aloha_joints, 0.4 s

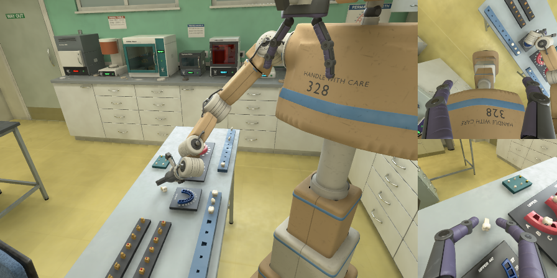R joints 32 31 -51 63 -32 -92 -120, 391 -506 76, 4 -78 -62, -100 -5 0, 31, tips 0 -24 146, 0 24 147. L joints 164 -18 -125 75 -21 81 -54, 281 -43 575, 0 0 -100, 0 -100 0, 126, tips 0 75 146, 0 -74 147. Torso joints 697. Base. Camera 771 225 679, -58 -67 -46, -75 67 -3
[2.859, -0.315, -2.183, 1.307, -0.365, 1.407, -0.940, 1.00, 0.000, 0.075, 0.146, 0.000, -0.074, 0.147, 0.551, 0.541, -0.897, 1.098, -0.557, -1.608, -2.093, 0.25, 0.000, -0.024, 0.146, 0.000, 0.024, 0.147, 0.697, 0.000, 0.000, 0.000]

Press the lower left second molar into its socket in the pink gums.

[2.859, -0.315, -2.183, 1.307, -0.365, 1.407, -0.940, 1.00, 0.000, 0.075, 0.146, 0.000, -0.074, 0.147, 0.629, 0.436, -1.063, 0.794, -0.443, -1.430, -2.096, 0.23, 0.000, -0.023, 0.146, 0.000, 0.023, 0.147, 0.697, 0.000, 0.000, 0.000]
